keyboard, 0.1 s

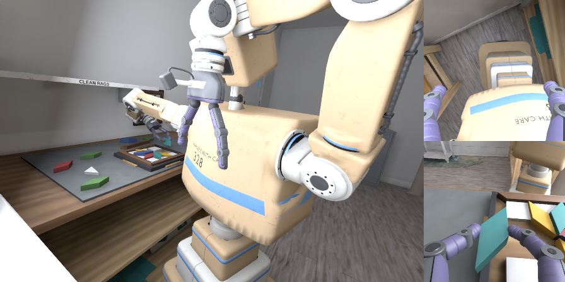R -227 280 1067, 76 50 -42, -48 0 -88, 33, tips 0 -26 146, 0 24 147. L -12 112 377, 0 100 0, -61 0 79, 126, tips 0 75 146, 0 -74 147. Base. Camera 1145, 3 24 97, 99 -11 0

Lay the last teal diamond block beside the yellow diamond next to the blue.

R> a15 s15 x14 L> s1
